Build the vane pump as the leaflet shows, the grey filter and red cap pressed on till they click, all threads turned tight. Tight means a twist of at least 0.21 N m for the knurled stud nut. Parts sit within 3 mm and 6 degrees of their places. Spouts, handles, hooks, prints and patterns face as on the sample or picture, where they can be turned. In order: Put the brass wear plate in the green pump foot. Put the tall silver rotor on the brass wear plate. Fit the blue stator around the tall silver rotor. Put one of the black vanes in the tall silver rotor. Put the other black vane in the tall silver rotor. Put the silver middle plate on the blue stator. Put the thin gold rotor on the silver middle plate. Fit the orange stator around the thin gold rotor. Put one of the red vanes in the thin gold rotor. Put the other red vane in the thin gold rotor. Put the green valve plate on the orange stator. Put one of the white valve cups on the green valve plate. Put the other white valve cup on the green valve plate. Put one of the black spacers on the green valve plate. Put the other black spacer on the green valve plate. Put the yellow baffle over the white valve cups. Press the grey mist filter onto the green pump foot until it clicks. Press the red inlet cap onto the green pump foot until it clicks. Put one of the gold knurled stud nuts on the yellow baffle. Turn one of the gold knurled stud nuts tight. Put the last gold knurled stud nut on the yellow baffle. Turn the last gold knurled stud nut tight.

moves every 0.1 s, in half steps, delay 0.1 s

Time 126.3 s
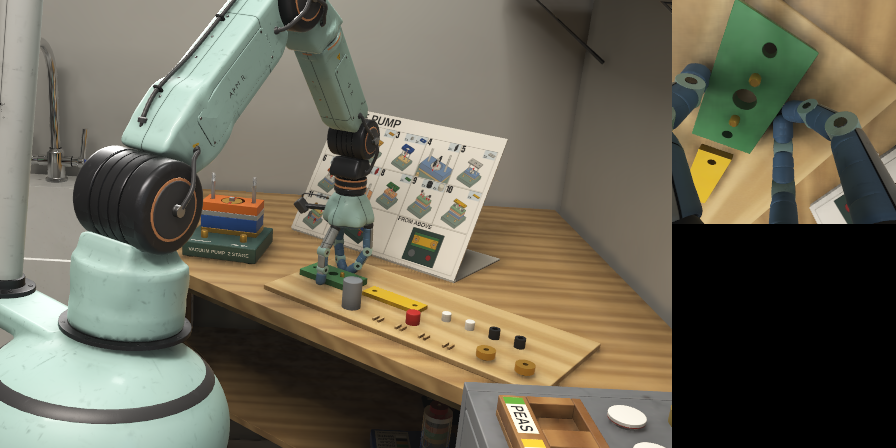C517 R512629598500600500562500579040t500430647i506503647m493503647e481505545

Rt500517501i487493492m512494492
Rt500527500i476486481m523487481
Rt500536497i469482472m530483472
Rm529483473
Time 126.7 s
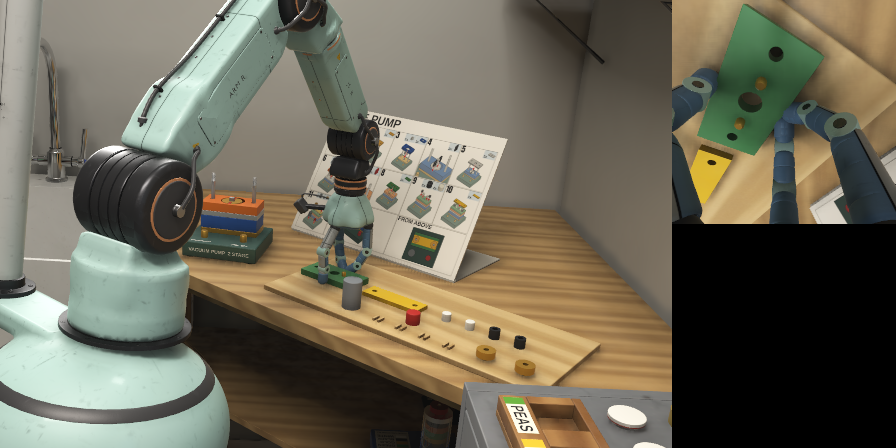C517 R512629598500600500562500579035t500436646i505504646m495504645e481505545

Ri471483474
Rm528483474
Rt500534497
R502502499500500500500
R500482500
R498454501
R488416508500498500500i471482473
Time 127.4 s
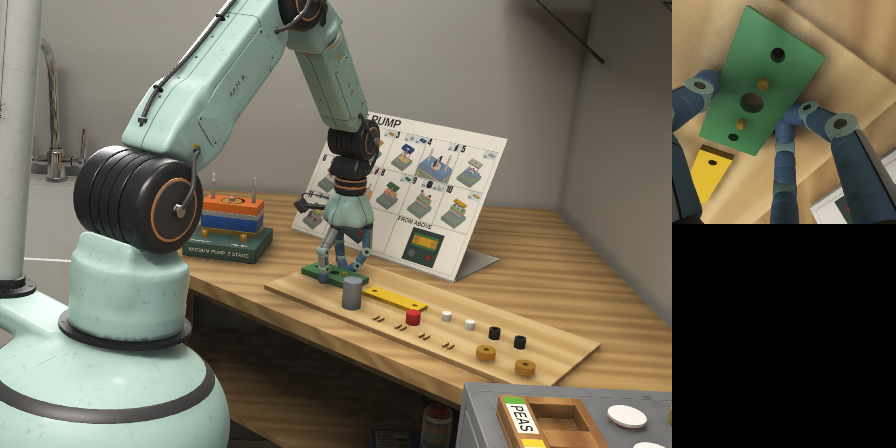C517 R512628598500600500562500579035t500437646i505504646m495504646e481504545

R475388517500494500500
R456384535498488501500
R440398550498484501500
R424420563498480501500
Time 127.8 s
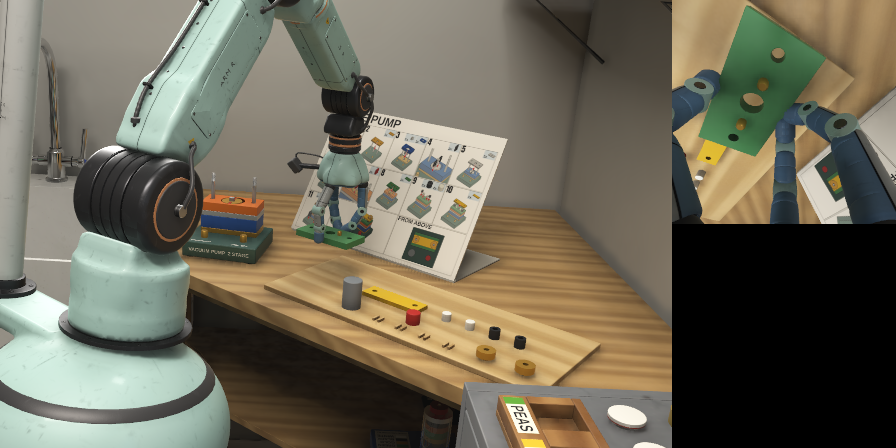C517 R507608602500600500558499582035t500437646i505505646m495505646e474495538

R415436570498478501500
R408452574498476501500
R405466577498476501500
R401476582501474502500
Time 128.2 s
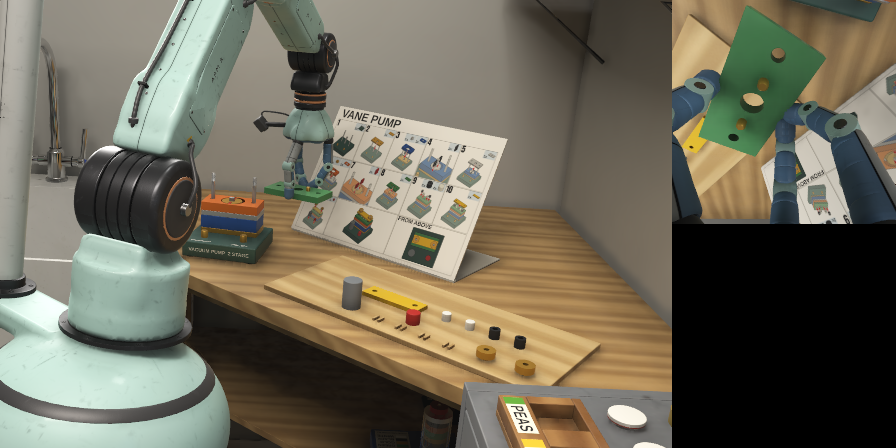C517 R489594617501600499544500590035t500437646i505505646m495505646e466494541

R401484582501474502500
R403492578498476501500
R410498571498478501500
R430502557501482502500
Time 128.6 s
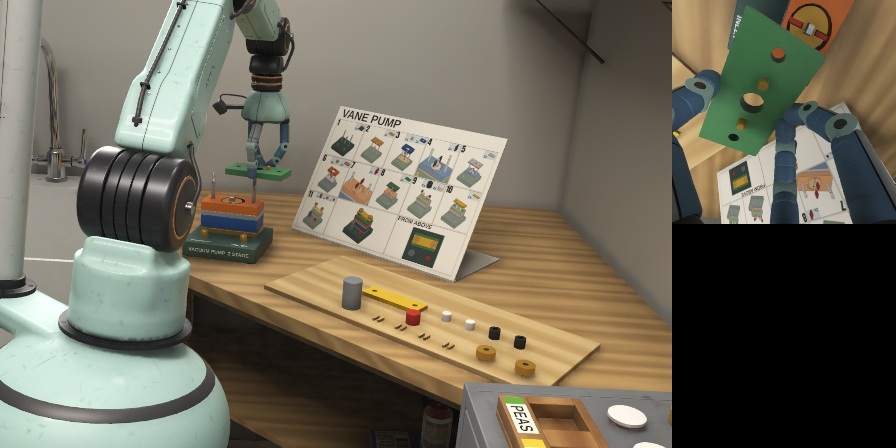C517 R467590634501600499526501597035t500437646i505505646m495505646e458501552

R454502536501488502500
R478498517
R495498503
hold
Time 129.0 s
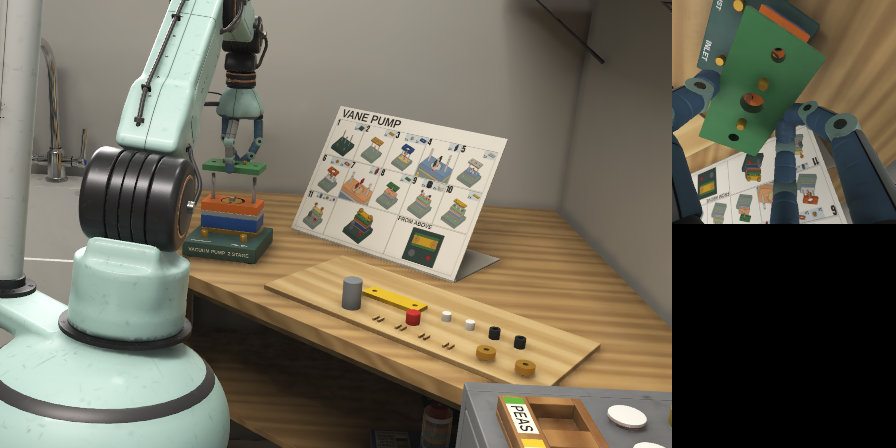C517 R456591642500600499517501599035t500437646i505505646m495505646e453507558

R502496499498498501500
hold
hold
R501508497500500500500
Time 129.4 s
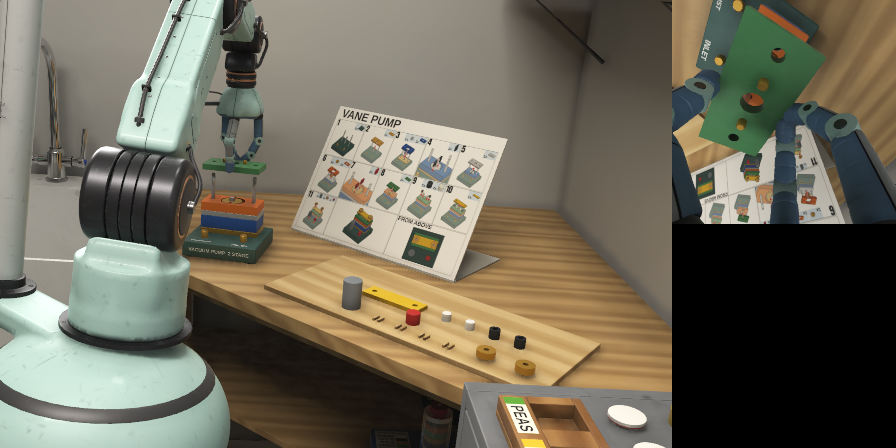C517 R456591643500600499516501599035t500437646i505505646m495505646e453508558

R499516496501500502500
R501516497
R502510499
hold
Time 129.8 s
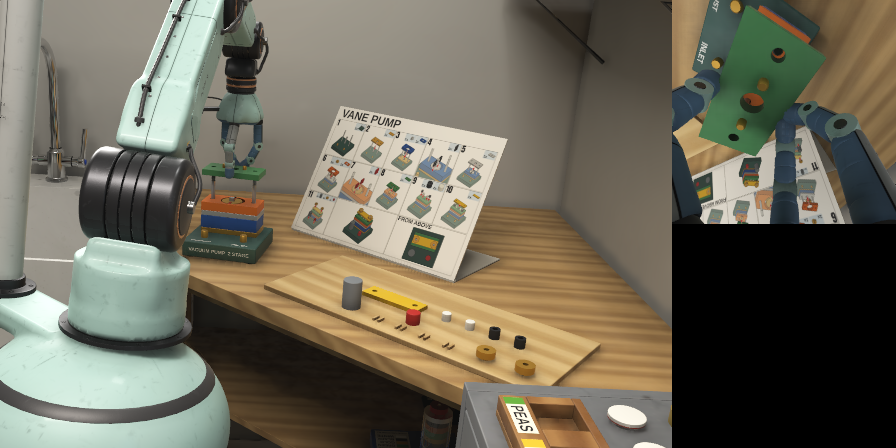C517 R456594642499600500516500599035t500437646i505505646m495505646e453508558

R499498498
hold
hold
R500512500
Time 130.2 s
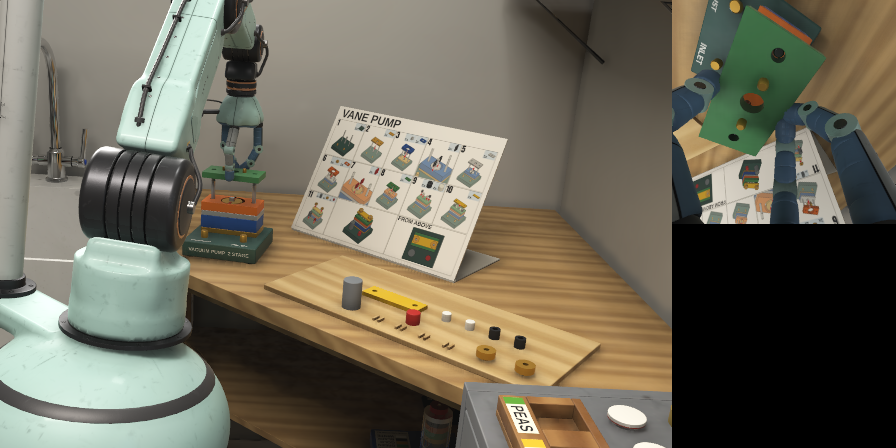C517 R456595642499600500516500599035t500437646i505505646m495505646e453508558

R500530500
R500542500
R500544500
R501536497
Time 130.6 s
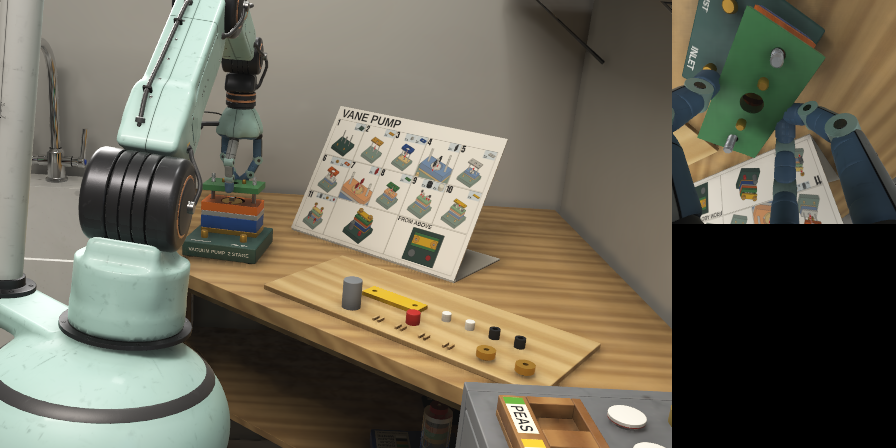C517 R456602642499600500516500599035t500437646i505505646m495505646e453510560

R501524497
R499510498
hold
hold
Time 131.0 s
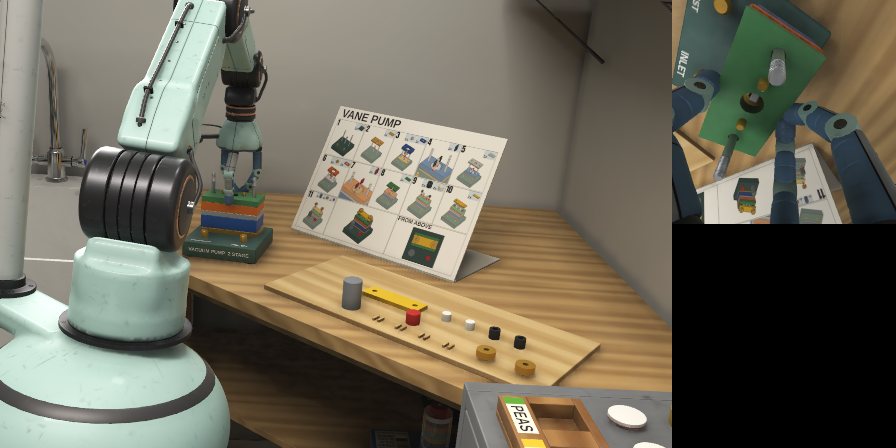C517 R456607642499600500516500599035t500437646i505505646m495505646e454511561

hold
R500500500500500500500t500517501i484490489m516490489
R501500502t500499500i499500500m501500500
R501498502t500498500i502501500m498501500
R501496502t500496500i503502500m497502500
R500486500t500493500i513507500m487507500
